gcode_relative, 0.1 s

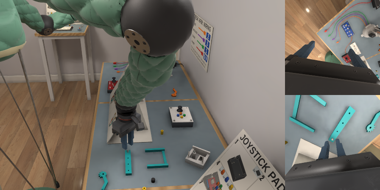R 331 -475 855, 0 0 -100, -100 -8 0, 22. L 906 236 1119, 2 1 -100, 0 -100 -1, 110. Base. Camera -167 -1056 1503, 62 62 -49, 71 -70 0

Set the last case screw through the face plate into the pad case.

T1 G91 G1 X0.4 Y0.7 Z-5.6
